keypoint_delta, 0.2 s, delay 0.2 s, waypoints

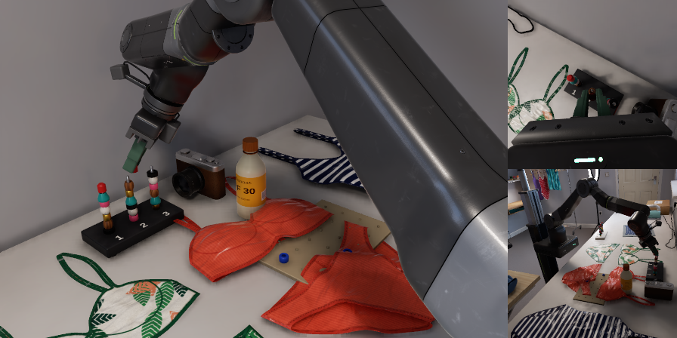R -228 377 791, -50 87 6, 12 0 99, 14. Base. Camera 526, -1 45 90, 100 1 0

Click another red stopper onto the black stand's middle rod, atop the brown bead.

R487504499502501515499501487 B501500499
